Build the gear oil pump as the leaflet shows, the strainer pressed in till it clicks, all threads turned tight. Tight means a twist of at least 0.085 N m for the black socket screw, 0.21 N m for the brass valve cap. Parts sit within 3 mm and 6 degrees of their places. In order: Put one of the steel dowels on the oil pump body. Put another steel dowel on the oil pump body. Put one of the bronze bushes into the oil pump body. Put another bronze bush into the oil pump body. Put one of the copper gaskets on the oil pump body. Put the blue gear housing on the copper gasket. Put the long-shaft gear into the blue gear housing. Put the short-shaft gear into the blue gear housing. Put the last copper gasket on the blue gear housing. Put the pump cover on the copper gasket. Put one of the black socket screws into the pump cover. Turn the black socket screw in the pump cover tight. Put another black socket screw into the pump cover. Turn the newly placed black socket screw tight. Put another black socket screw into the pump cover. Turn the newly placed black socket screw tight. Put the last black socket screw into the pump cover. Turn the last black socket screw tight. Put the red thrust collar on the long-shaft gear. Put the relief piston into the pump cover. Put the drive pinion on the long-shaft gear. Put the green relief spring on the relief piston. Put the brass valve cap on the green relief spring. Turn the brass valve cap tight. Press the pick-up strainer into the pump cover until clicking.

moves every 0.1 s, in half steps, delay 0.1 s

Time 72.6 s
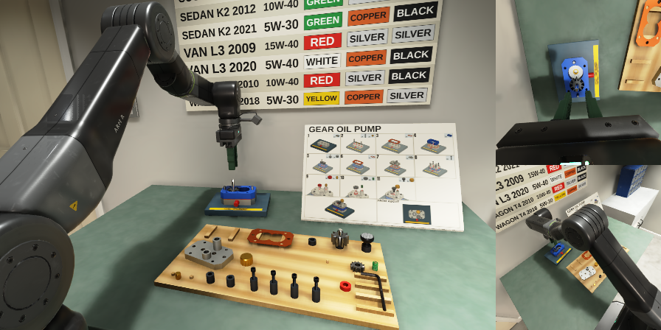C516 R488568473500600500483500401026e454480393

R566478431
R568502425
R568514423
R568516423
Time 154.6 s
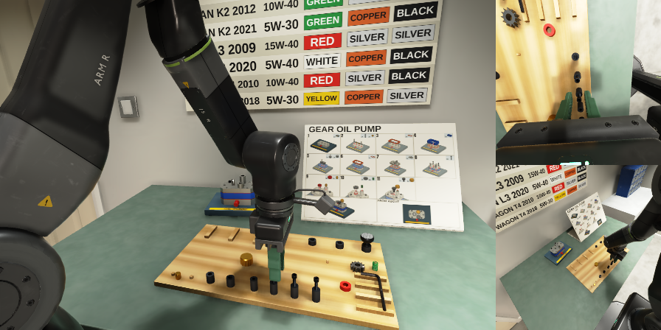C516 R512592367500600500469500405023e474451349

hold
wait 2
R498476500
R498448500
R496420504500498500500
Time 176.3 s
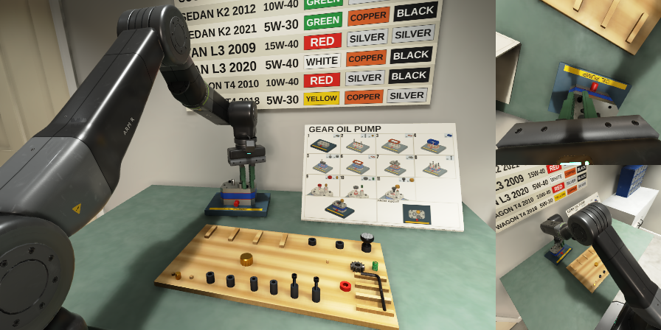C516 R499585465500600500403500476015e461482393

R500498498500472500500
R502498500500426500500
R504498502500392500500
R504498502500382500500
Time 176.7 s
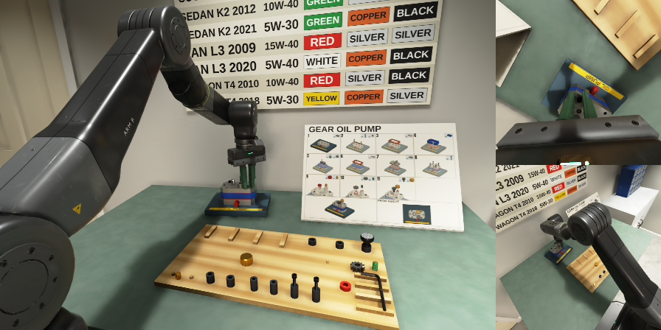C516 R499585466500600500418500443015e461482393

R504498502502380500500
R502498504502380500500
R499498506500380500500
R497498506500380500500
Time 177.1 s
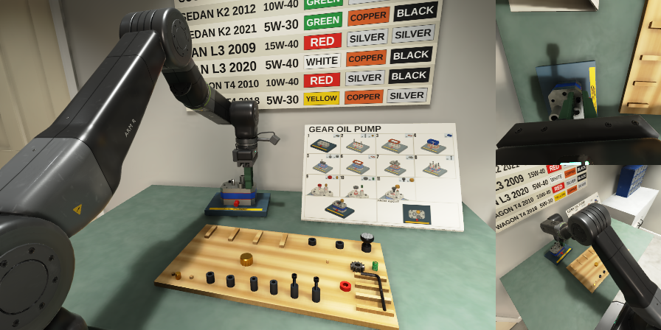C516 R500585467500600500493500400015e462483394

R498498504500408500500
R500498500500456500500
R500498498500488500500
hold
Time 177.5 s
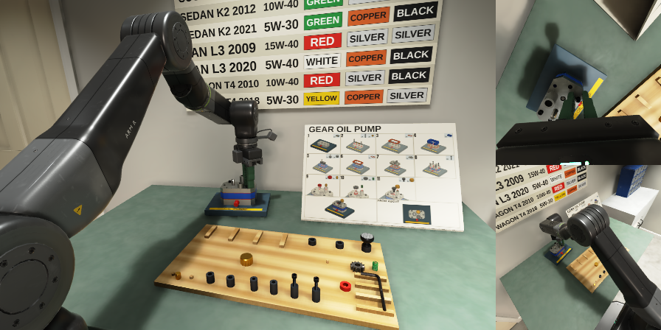C516 R500585468500600500545500411015e462484394

hold
R498498500500500500485
hold
hold
hold
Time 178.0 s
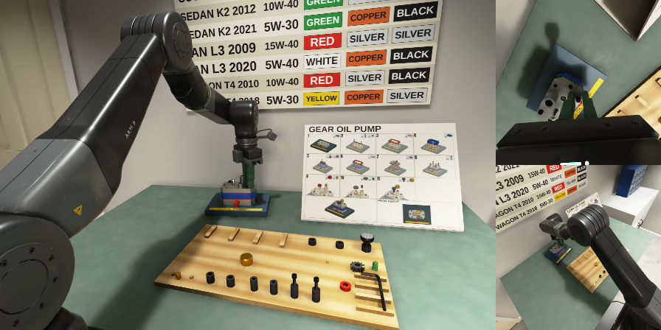C516 R500585468500600500545500411014e462484394

hold
hold
R500498496500528500500
R501498492500574500500
R501498490500608500500
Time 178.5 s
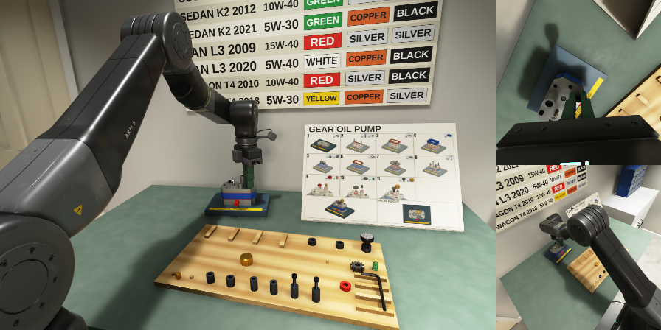C516 R500585468500600500538500408009e462484394

R499498490500618500500
R497498490500620500500
R497498492500620500500
R495498493500620500500
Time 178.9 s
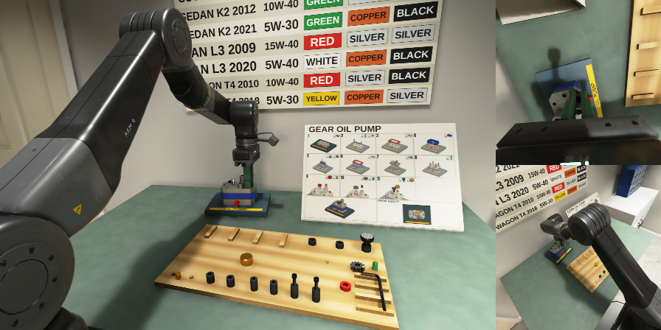C516 R500585466500600500456500410009e462483393

R495498493500618500500
R494498495500592500500
R498498498500546500500
hold
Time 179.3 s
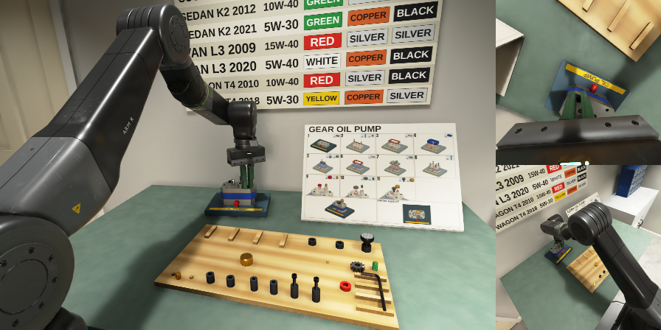C516 R499585465500600501404500471009e461482393

hold
R500498498500500500510
R500498498500500500506
hold
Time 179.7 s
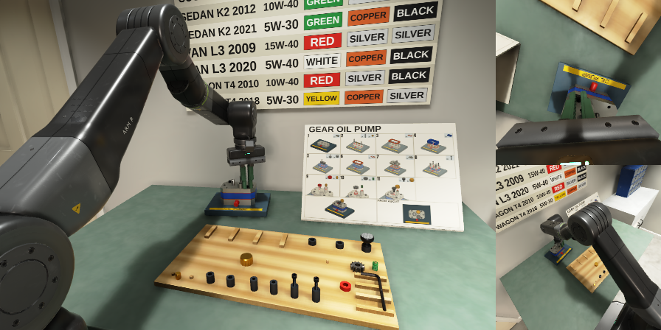C516 R499585465500600500403500476009e461482393

hold
hold
hold
R500500498500490500500
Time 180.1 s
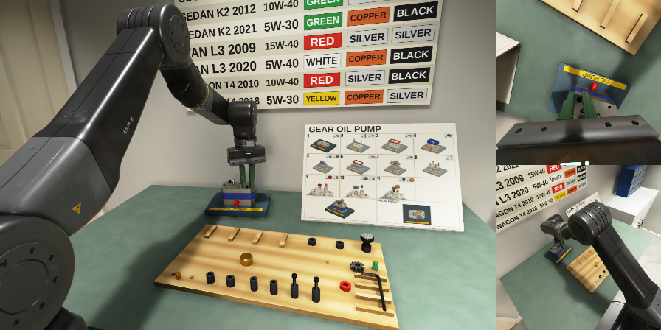C516 R499585465500600500403500476015e461482393

R502500500500450500500
R504498500500406500500
R504498502500384500500
R504498504500380500500
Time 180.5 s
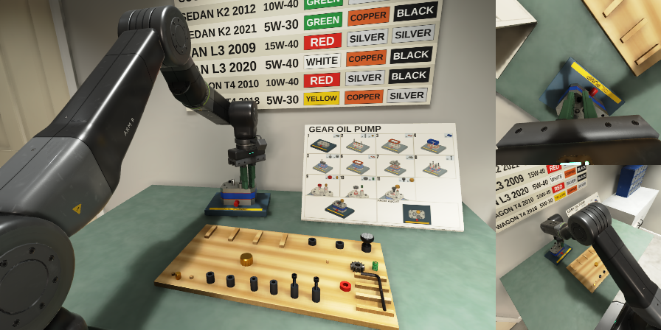C516 R500585466500600500425500434015e461482393

R504498504500380500500
R502498504502380500500
R500498504502382500500
R498498504500390500500
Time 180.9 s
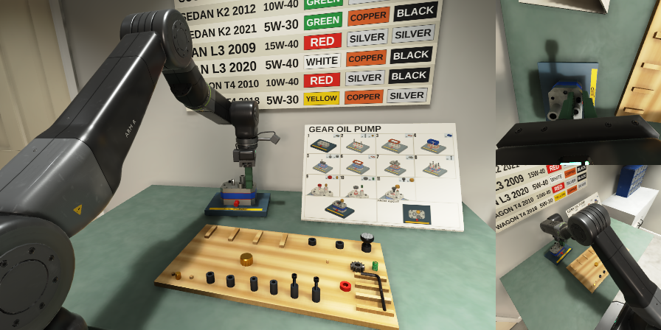C516 R500585467500600500505500400015e462483394

R498498502500430500500
R498498500500474500500
hold
hold
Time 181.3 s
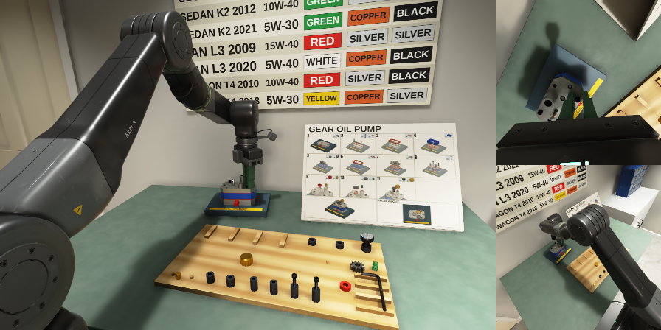C516 R500585468500600500545500411015e462484394

R498498500500500498485
hold
hold
hold
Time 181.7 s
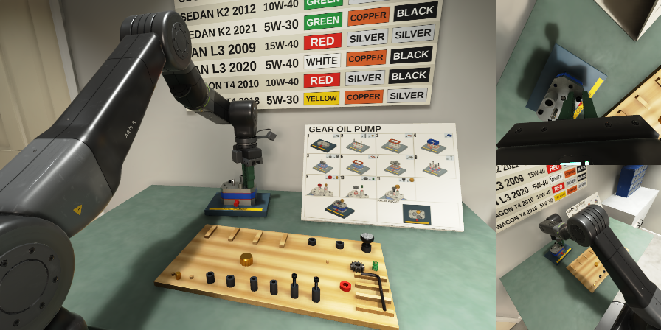C516 R500585468500600500545500411015e461484394

hold
hold
R500498496502508502500
R501498494502550500500
R501498492500596500500
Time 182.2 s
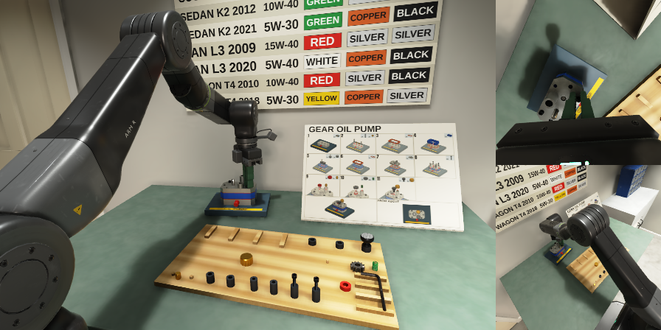C516 R500585468500600501539501408008e461484394

R501498490498616500500
R499498490500618500500
R497498490500620500500
R497498492500620500500
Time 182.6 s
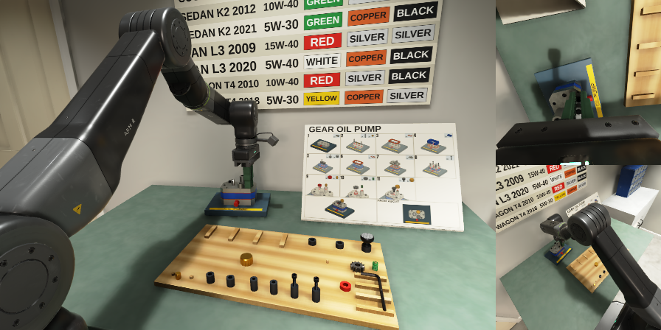C516 R500585466500600500456501410008e461483394

R495498493500620500500
R495498493500612500500
R496498496500570500500
hold
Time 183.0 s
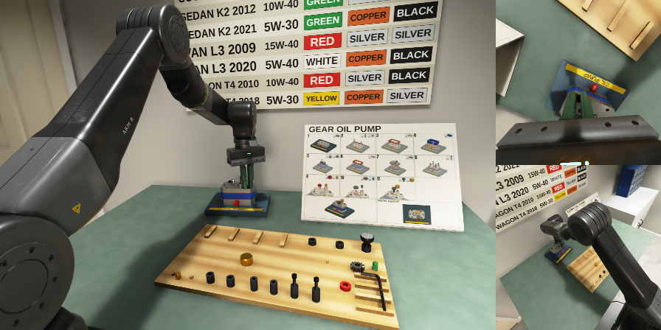C516 R499585465500600500404500472008e461482393

R500498498500504500500
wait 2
R500498498500500500510
R500498498500500500506
hold
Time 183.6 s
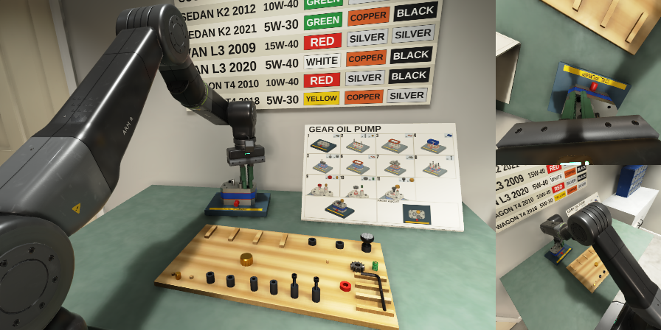C516 R499585465500600500403500476008e461482393

hold
R500498498500492500500
R502500498500450500500
R504500500500404500500
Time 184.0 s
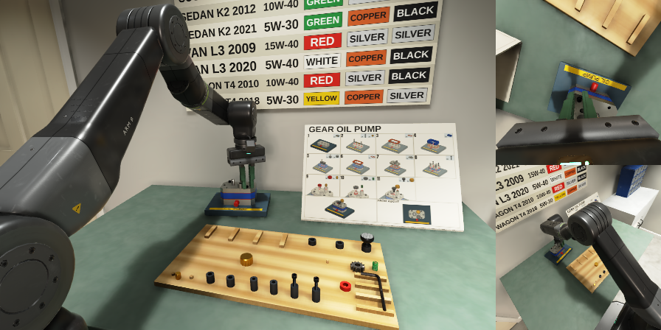C516 R499585465500600500405500469014e461482393

R504498502500384500500
R504498504500382500500
R502498504500380500500
R502498504500380500500
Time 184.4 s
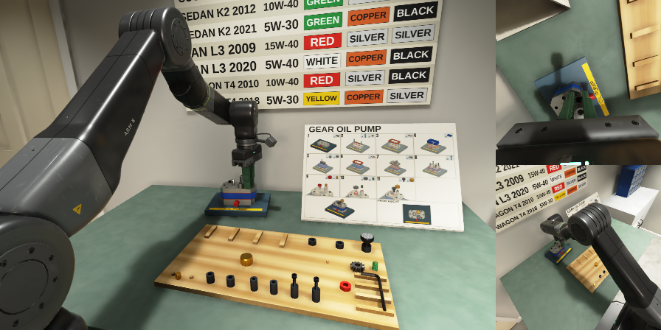C516 R500585466500600500460500408014e462483393

R499498506500380500500
R498498504500388500500
R498498502500430500500
hold
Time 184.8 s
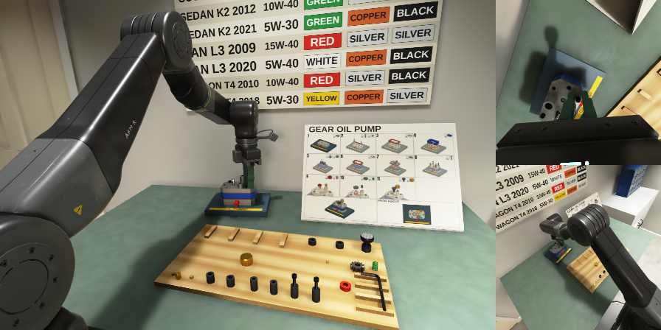C516 R500585468500600500541500409014e462484394

R498498498500496500500
hold
hold
R500498500500500500486
hold
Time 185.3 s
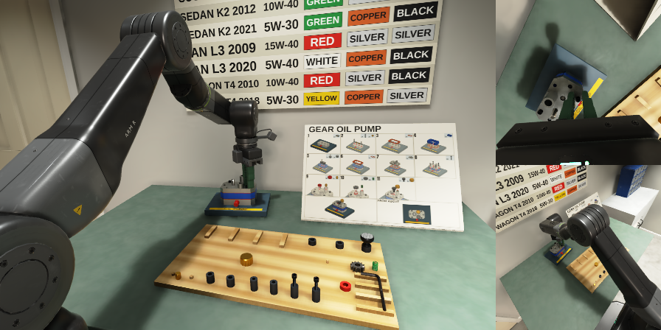C516 R500585468500600500545500411014e462484394

hold
hold
hold
hold
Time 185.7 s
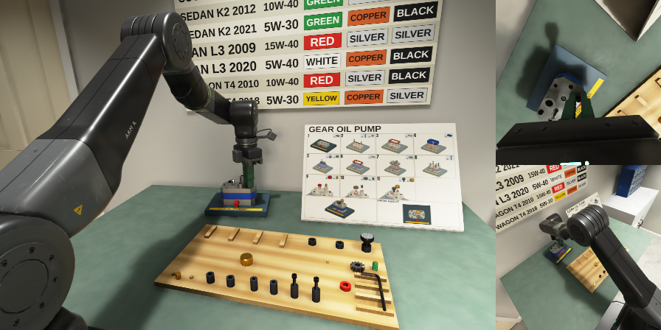C516 R500585468500600500546500411009e462484395

R500498496502510500500
R501498494500550500500
R501498490500594500500
R499498490500616500500
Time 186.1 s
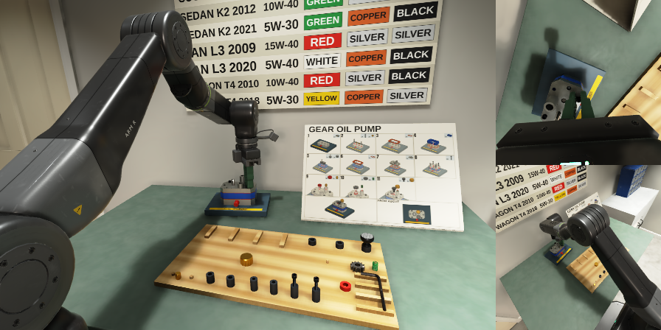C516 R500585468500600500521500402009e462484394

R497498490500620500500
R497498492500620500500
R495498491500618500500
R495498493500618500500
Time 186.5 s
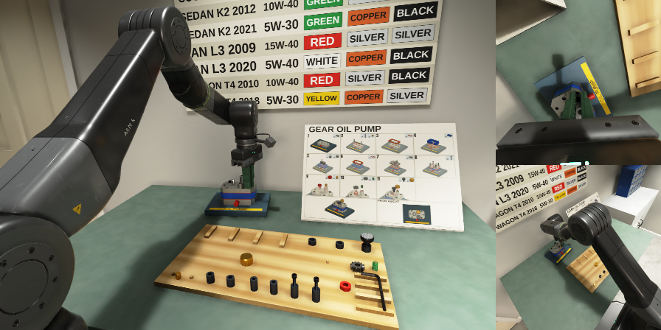C516 R500585466500600501437500422009e461483393

R494498495500612500500
R496498498500570500500
R498498498500526500500
hold
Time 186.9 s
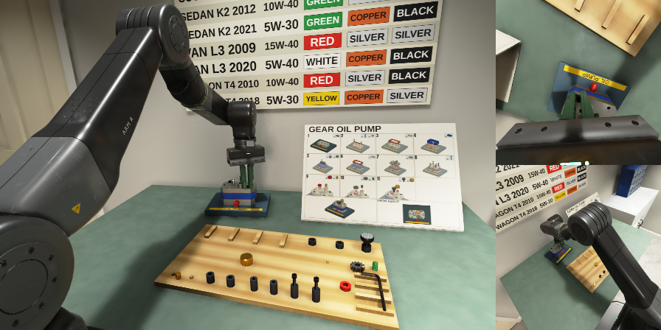C516 R499585465500600500403500475009e461482393

hold
R500498498500500500510
R500498498500500500506
hold
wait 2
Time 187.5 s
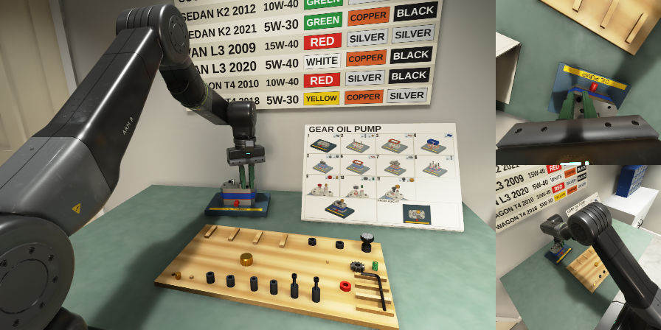C516 R499585465500600500403500476019e461482393

hold
R500500498500492500500
R502500500500450500500
R504498502500404500500
